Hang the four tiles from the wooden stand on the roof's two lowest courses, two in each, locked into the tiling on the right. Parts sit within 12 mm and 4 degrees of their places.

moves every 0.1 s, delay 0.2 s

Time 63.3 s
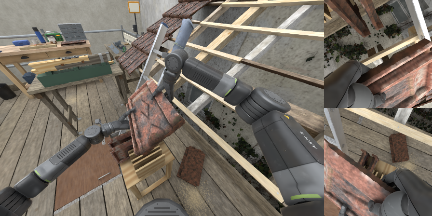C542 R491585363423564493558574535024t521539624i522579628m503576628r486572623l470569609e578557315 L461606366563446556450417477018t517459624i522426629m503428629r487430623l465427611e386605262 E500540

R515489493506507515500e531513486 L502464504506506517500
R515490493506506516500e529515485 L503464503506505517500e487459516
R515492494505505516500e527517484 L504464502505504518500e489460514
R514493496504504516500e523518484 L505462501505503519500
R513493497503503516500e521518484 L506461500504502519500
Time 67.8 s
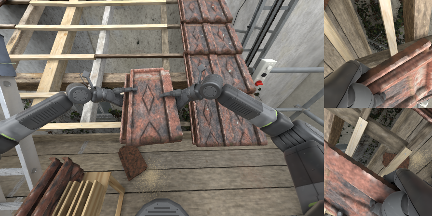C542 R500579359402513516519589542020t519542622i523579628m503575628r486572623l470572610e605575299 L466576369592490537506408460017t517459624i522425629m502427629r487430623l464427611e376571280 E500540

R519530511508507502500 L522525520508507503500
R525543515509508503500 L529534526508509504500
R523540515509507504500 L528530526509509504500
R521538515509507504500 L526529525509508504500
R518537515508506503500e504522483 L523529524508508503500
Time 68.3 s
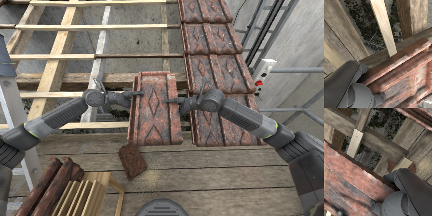C542 R507592364404508525521584550019t519542622i522579628m503575628r486572623l470571610e609582293 L474587376596491528506413450017t517459624i522425629m502428629r487430623l464427611e382577286 E500540

R515534517506505502500e499517490 L519527524506506502500
R510530520504503502500e495511498 L514525525504504502500
R505525523502499500500e491504507 L507523526
R501522524500497499500e488498513 L503521525500500500500
R500518522499497499500e487496515 L501519523
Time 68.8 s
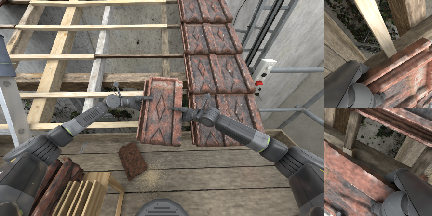C542 R515611373406502534522579558019t519542622i522578628m503574628r486572623l469572610e610592286 L483603388598492517504421439017t517459624i522425629m502427629r487430623l464427611e397589295 E500540

R500517518498498500500e488498513 L501517519498500500500
R500514513495499501500e489499511 L501514515496500500500
R499511510493499502500e490499509 L501511511494500500500
R499510508493499503500e490499508 L501509509494500499500
R499510506493499502500e491501507 L501509508495501499500
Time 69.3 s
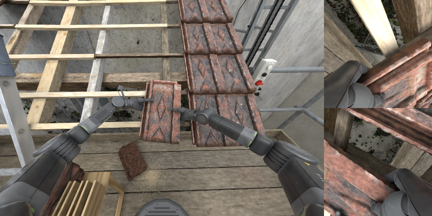C542 R515622383405504532522580556019t519542622i523578628m503574628r486572623l469572610e604593291 L483614398598491517503419441018t516459624i522425629m502427629r487429623l464427611e409594300 E500540

R500506503e494500505 L502505505496501499500
R500500501497500501500e497500503
R500498499e499499502 Li500508499
R500498499498499501500e499499502
Re499498502
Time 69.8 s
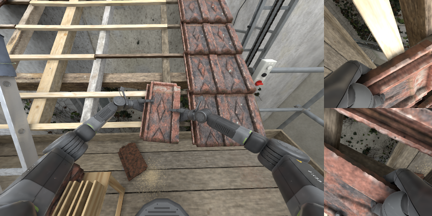C542 R515626386405504532520584551018t517542622i523576628m504574628r486573623l470574610e600594294 L483617401598491517502417445018t515460624i522426629m502427629r487429623l464427611e415594303 E500540

hold
hold
R500502499t502512496i500494500m500494499r501494499l501495500
Rt499500500i500499500m500499500r500499500l500500501
R500501499t500499500i500501500m500501500r500501500l500501500
Rt500499500i500501500m500502500r500501500l500501500
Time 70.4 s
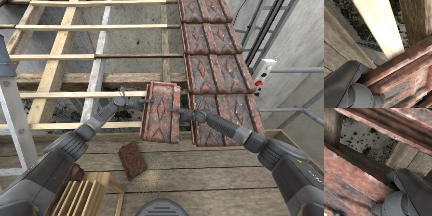C542 R515626386405503532520584551019t517542622i523577628m504574628r486573623l470574610e600594294 L483618401598491517502417445018t514460624i522426629m502427629r487429623l464427611e415594303 E500540

Rt501499500i500501500m500502500r500501500l500501499
R502500500498500499500t501498500i500502499m500502499r500502500l500501500
R511498502494502494500t500487501i499503498m500505498r501505499l501505499
R522496503491504489500t499479502i498504497m501508498r501510498l501509500
R528495502491506485500t498480501i498501498m501506498r502511498l504508499e512474506
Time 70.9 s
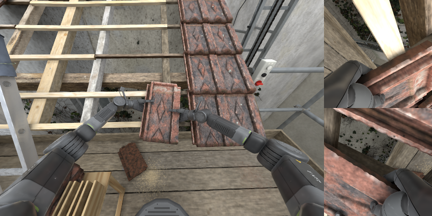C542 R514626386405503531519584550025t517539623i523581628m503578628r486577623l469579609e600594294 L483618401598491516501417444019t514460624i522426629m502427629r487429623l464427611e415594303 E500540

R527494499492508484500i499498499m500501499r501506499l504505499
R524491496493509483500t499494500i500497500m500497499r501499500l503499500
R521488493494508484500i500497500m500495500r500495500l501496501 L503498501
R517482487496506488500r500494500l500495501 L511501497499497499500
R515475480498505492500t500499500r500495500l499496500 L520505492499496497500
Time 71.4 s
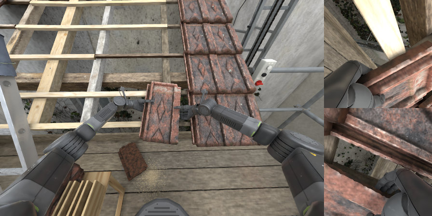C542 R526623386413530540545582535051t515516624i521581625m504583625r488588621l473588609e605583297 L483618400598491516501417445019t514461624i522426629m502427629r487429623l464427611e415594303 E500540

R514469473r500496500 L529509487499495496500
R516468468499501498500l500498500 L533509487498495496500
R517468463e526481478 L532507490498495496500
R515469464500498499500e525481477 L532506493498495496500
R506475476502494496500 L538506493
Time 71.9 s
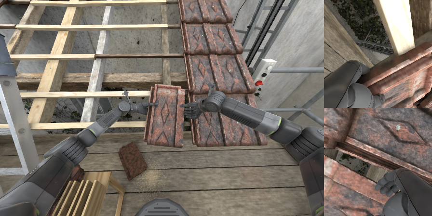C542 R535611375422543545558576528050t515515624i521579625m504580626r488580621l472582609e614574292 L491621396597488520502418443018t513461624i522426629m502428629r487429623l465427611e415599301 E500540

R497483489504490491500 L541505494498498497500
R490487498505488488500 L538503496498498497500e513500505
R489487499506487487500 L531502498e511498505
R489487498506487487500 L529501499e512499505
R491489498505489488500 L528501500e513500505
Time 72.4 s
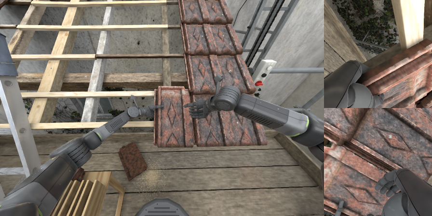C542 R536599364423550539563568538050t515515624i521579625m504580626r488580621l472581609e619568289 L502623394596486525503418443015t513459624i522427629m503429629r487431623l464427611e418600302 E500540

R495493500503493492500 L526501500e511501504
Le508501502
hold
hold
hold
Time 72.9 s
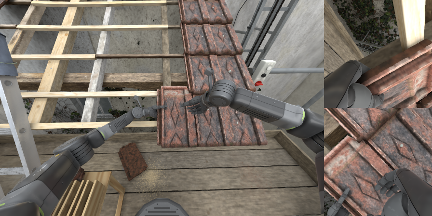C542 R532594363427561531567553552050t515515624i521579625m504580626r488580621l472581609e616564294 L507623395595486526504418443015t513459624i522428629m503430629r487431623l464427611e421599303 E500540

L516501499
hold
R503502503
hold
R503501502
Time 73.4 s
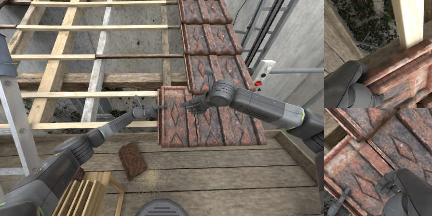C542 R532595363427561531567553552050t515515624i521579625m504580626r488580621l472581609e616564294 L507623395596487527505418443015t513459624i522428629m503430629r487431623l464427611e421598304 E500540

hold
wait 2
L518501499
L521501499
hold
hold
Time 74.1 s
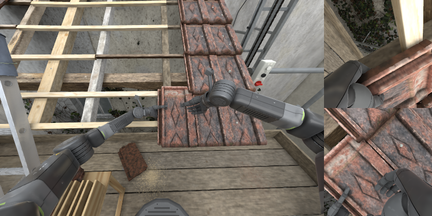C542 R532595363427561531567553552050t515515624i521579625m504580626r488580621l472581609e616564294 L507623395595487527505418443015t513459624i522428629m503430629r487431623l464427611e421598304 E500540

L519502499
hold
hold
R498496501502495495500 L513503499499502496500t501488496i500503500m500504499r500504499
R493491500504490490500 L508503498499501498500t500499500i500499500m500499500r500499500l501500500
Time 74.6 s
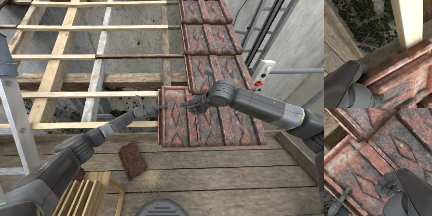C542 R532595363427561531567553552050t515515624i521579625m504580626r488580621l472581609e617564294 L508623395596488527506418443015t513459624i522428629m503431629r487432623l464427611e421598305 E500540

R489487499505488487500 L502503498500501499500t500501500l500499500
R488487498506488487500 L498502498500501499500t500501499i500498499m500498499r500498500l500498500
R487486496506488487500 Lt500501499i500498499m500497499r500497500l500497499
R487486496506488487500 L496503499499500500500t500502500i500497500m500496499r500497500l500497499
R487486497506488487500 L484502498t501510501i499497499m501493498r501495499l505496499
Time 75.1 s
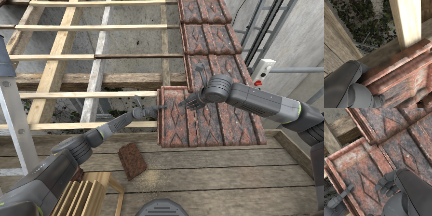C542 R527590361434571524565536567050t515515624i521579625m504580626r488580621l472581609e612560297 L506623394596488527506419442019t513462624i522426628m503429630r487429623l464425611e419598303 E500540

R487487497506488487500 L469502497t501516501i499497498m502491497r501489499l508495498
R487487496506488487500e489483509 L460501495t501519500i499495497m502490496r501489499l507493498e471498487
R487487496506488487500 L461500492t501519500i500491498m501489497r500486500l505493499e470497486
R488487497505488487500 L466493482t501517500i500487498m500490499r500486499l502490500e463492482
R488488498505488487500 L471486472i500490499m499496500r499491499l501492500e457487478
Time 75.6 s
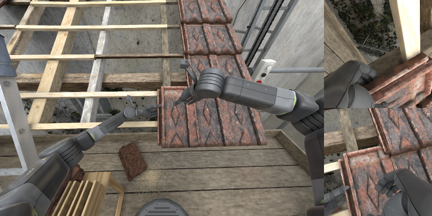C542 R521583359448583520554514583050t515515624i521579625m504580626r488580621l472581609e606554302 L494622393596488527506419442047t514480624i521419626m504418626r488417622l471417608e411598299 E500540

R488487497506488487500 L475479464500500500500i500498500r500498500l500498500e454480475
R488488497506488487500 L477478462499499499500i500503501m500501500r500502500l500501500e456479473
R488487497506488487500 L470480468499497496500r500504500e460482469
R488488497505488487500 L461486477498495493500r500504500
R488487497506488487500 L453489485497493492500l501501501
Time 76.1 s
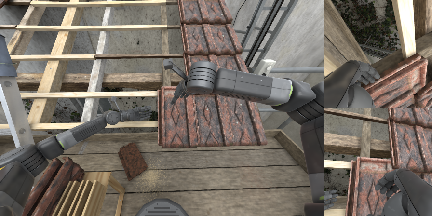C542 R514577357465592520536494593050t515515624i521579625m504580626r488580621l472581609e600546306 L479613377595487529506418443068t515494625i521411625m504411625r488408622l472410609e390591289 E500540

R488489497505488488500 L454491490497492492500
R493493498503492492500 L470495496498495494500l500501500
L490499499l500499500
hold
hold
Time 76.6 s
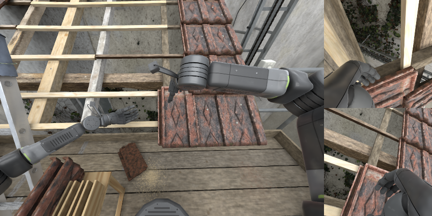C542 R510572355480595522517481597050t515515624i521579625m504580626r488580621l472581609e594539308 L459608371589478539502415447067t515494625i521412625m504412625r488411622l473411609e378587274 E500540

hold
L501500501
hold
R500500501
hold
R500500501
hold
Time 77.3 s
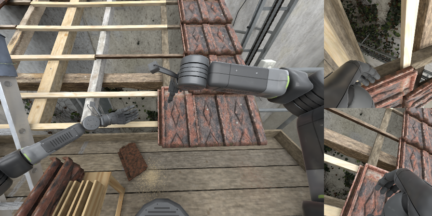C542 R509572355479595522517482597050t515515624i521579625m504580626r488580621l472581609e594539308 L459608371589477539502415447067t515494625i521412625m504412625r488411622l473409609e378588273 E500540

R501500501
hold
B500500502
B500500508
B500501518
B500502529
B500502538
B501503546
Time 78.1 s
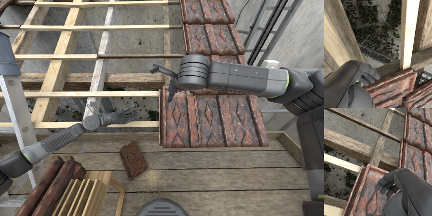C542 R509571355479595522517482597050t515515624i521579625m504580626r488580621l472581609e593539308 L459608371589478539502415447067t515494625i521412625m504412625r488411622l473409609e377588273 E500540

B501503554
B502504562
B502504568
B502504573
B501504578
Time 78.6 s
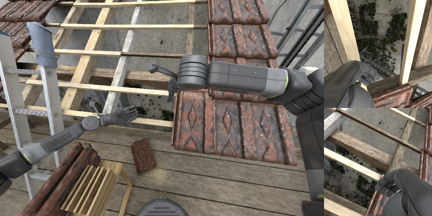C542 R509572354479595522517482597050t515515624i521579625m504580626r488580621l472581609e592539307 L458608370589478539502415447067t515494625i521412625m504412625r488411622l473409609e376588272 E500540

B501505581
B501505582
B501505583
B501505583
B501505580
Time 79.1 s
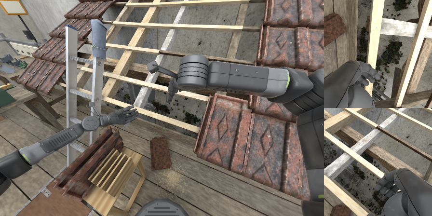C542 R509572354479595522517482597050t515515624i521579625m504580626r488580621l472581609e593539307 L459608370589478539502415447067t515494625i521412625m504412625r488411622l473409609e377587271 E500540

B501505578
B501504573
B501504569
B501504562
B501503556
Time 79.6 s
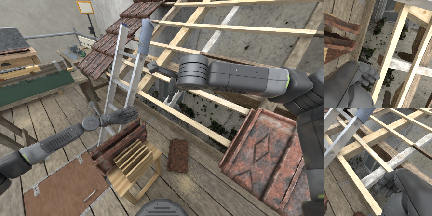C542 R509572354479595522517482597050t515515624i521579625m504580626r488580621l472581609e593539307 L459608370589478539502415447067t515494625i521412625m504412625r488411622l473409609e377587271 E500540

B500503548
B500502539
B501502530
B501501521
B501501511
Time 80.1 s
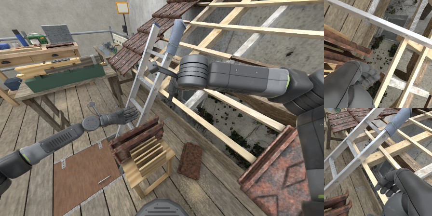C542 R509571354479595522517482597050t515515624i521579625m504580626r488580621l472581609e594539307 L459608370589477539502415447067t515494625i521412625m504412625r488411622l473409609e378588272 E500540

hold
hold
hold
hold
hold
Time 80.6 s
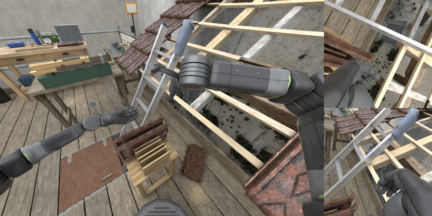C542 R510572354479595522517482597050t515515624i521579625m504580626r488580621l472581609e595539307 L460608371589477539502415447067t515494625i521412625m504412625r488411622l473409609e378587273 E500540

hold
R499503502500499500500 L499502499501499501500
R488518506500494499500 L487510487504496504500t500495500i500506500m500506500r500506500l500506500
R477535510501488498500 L473520474508493507500t500490500i500510500m500511500r500511500l500510500
R470544511501484498500 L465525468510492508500t500493500i500504500m500502500r500506500l500505500
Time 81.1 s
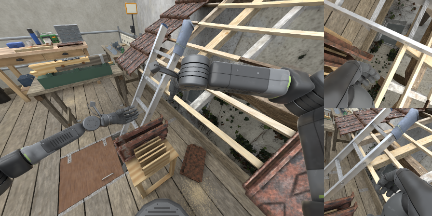C542 R510572355479595522516481597050t515515624i521579625m504580626r488580621l472581609e595539308 L459608371589478539502416446067t515494625i521412625m504412625r488411622l473409609e378587272 E500540

R469544511501484498500e483522511 L466525467510492509500t499500500i500501500m500501500r500501500
R471541511501485499500e482520510 L469524469510491509500t500498500i500503500m500503500r500502500l500502500e490503458
R473540511501486499500e481520509 L471522471510491508500t500492499i500505500m500504500
R473541511501485499500e481522508 L471523470509492508500t500499500i500502500m500502500l500502500
R471543511502484498500e477523508 L469524468510492509500t500496500i500503500m500502500
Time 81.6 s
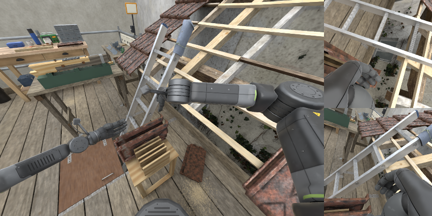C542 R496591359478596517491480598050t515515624i521579625m504580626r488580621l472581609e588550313 L442620356586483548522427435053t515488625i521419625m504419625r488419622l473418609e370585254 E500540

R469544512502484498500e473522508 L467526466510491509500t500501500i500500499m500501500
R469546512501485498500 L466529466511491509500i500500499
R471547512501485499500 L467531468511491509500i500499500
R474549511501486499500 L469534470512490510500t500501500
R480551508501489499500e474526501 L473539475512490510500
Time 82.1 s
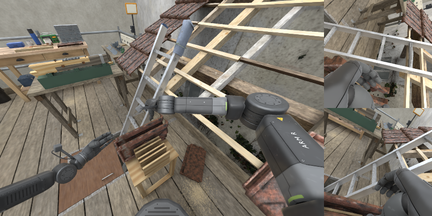C542 R480613365478597513465480591050t515515624i521579625m504580626r488580621l472581609e577561316 L424633339580487558543445428045t515483624i521423625m504422625r488421622l473420609e367581241 E500540

R486553506501493500500e476528499 L477546480512489510500
R492555504501496500500e480531495 L486551489512489510500
R498555503e483535492 L496554497511490509500
R501542502e488527493 L504555505510491509500
R502522501 L510556511509492508500
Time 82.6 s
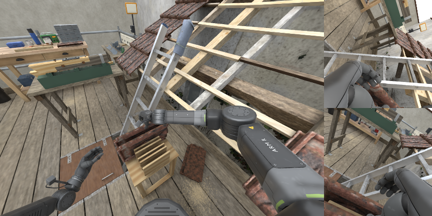C542 R470640368477597510449479584050t515515624i521579625m504580626r488580621l472581609e566576316 L411655328571487569563470429046t515484624i521422625m504422625r488421622l473420609e374596236 E500540

L511548513507493507500
L510540512506494505500
L507534510505494505500
L507528508503495504500
L504516505
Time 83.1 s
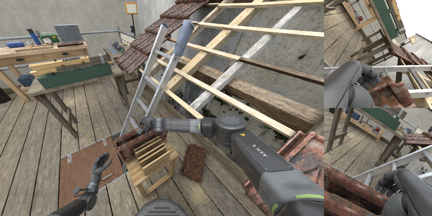C542 R470651368477597511449479583050t515515624i521579625m504580626r488580621l472581609e563583314 L414680332564483575575490434046t515484624i521422625m504422625r488421622l473420609e397623243 E500540

L501506502500499501500
hold
hold
hold
hold
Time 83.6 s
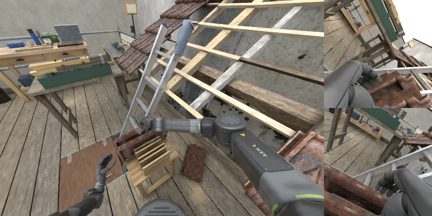C542 R470651368477597511449479583050t515515624i521579625m504580626r488580621l472581609e563583314 L416688334561483577578495437046t515484624i521422625m504422625r488421622l473420609e410629250 E500540

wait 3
R500512501
R500525501
R500532500 L501500501
R500530501
R501530501
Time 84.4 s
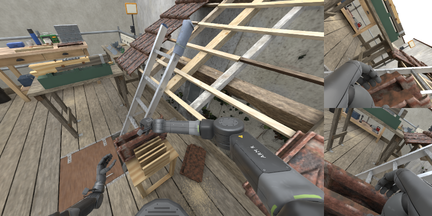C542 R470656368478597510449479583050t515515624i521579625m504580626r488580621l472581609e562586313 L415688334561483577578495437046t515484624i521422625m504422625r488421622l473420609e410629250 E500540

R501530501
R501530501
R501531501e484515492
R501531501e482514491
R501529501
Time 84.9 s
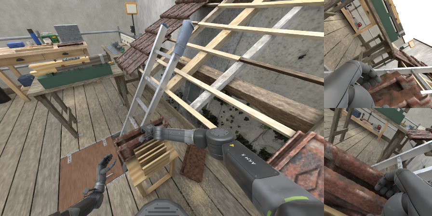C542 R470671368477597510449479583050t515515624i521579625m504580626r488580621l472581609e556596309 L415688334561483577578495437046t515484624i521422625m504422625r488421622l473420609e410629250 E500540

R501517500
R501507500
hold
hold
Rt501506500i500493500m500493500r500493500l500495500
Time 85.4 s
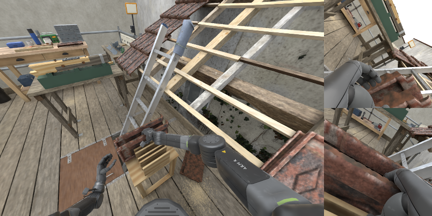C542 R470682368477597510448479583050t515515624i521579625m504580626r488580621l472582609e550601305 L416688334561483577578495437046t515484624i521422625m504422625r488421622l473420609e410629250 E500540

Rt502516501i501494502m500492501r500491500l499490501
Rt503523497i501494501m500492500r500491500
Rt503524496i500494501m500491500r500493500
Rt503524494i500492500m500491499r500491500
Rt503520494i499492500m500490498r500491499
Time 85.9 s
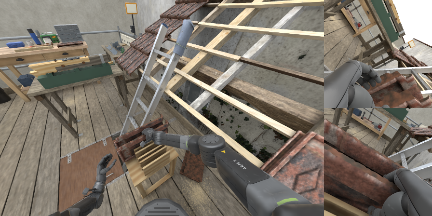C542 R470682368478597511448479583024t517533624i522573627m504572626r488572622l472575610e550601305 L416688334561483577578495437046t515484624i521422625m504422625r488421622l473420609e410629250 E500540

Rt503522492i499490499m500489497r500489498
Rt502524489r500489497
Rr501489497
hold
hold
R502498501501500502500
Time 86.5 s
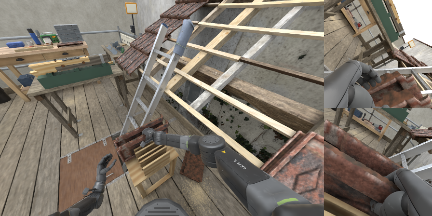C542 R470682368477597511447478582013t518543622i521571628m503571627r487571623l471575610e550601305 L416688334561483577578495437046t515484624i521422625m504422625r488421622l473420609e410629250 E500540

R501496502505498505500
R500493504507498506500
R499491505507498506500
R499487505505499505500r501501499
R500484504r501503498l500499500
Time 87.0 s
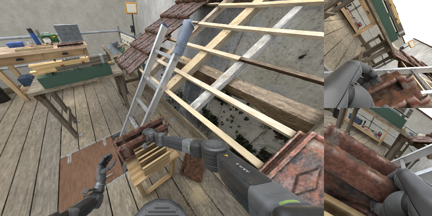C542 R469681369472595516446470579013t519542622i521570628m503568627r487568622l471573610e552605302 L416688334561483577578495437046t515484624i521422625m504422625r488421622l473420609e410629249 E500540

R500480504502500502500r501505498l500499500
R499476504
R498471502r500500501
R497469500r499498501 L501498499
R499467500
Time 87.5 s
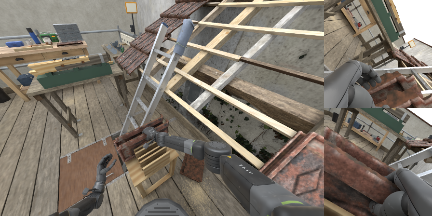C542 R470678369470593519446467577015t518539624i521570628m503567627r488572620l471572610e555607300 L416688333561483577578495437046t515484624i521422625m504422625r488421622l473420609e410629248 E500540

R500466500
R500464500r500499500
R500462500l500497500
R500460500l500496500e510472516
R501462500l500495500
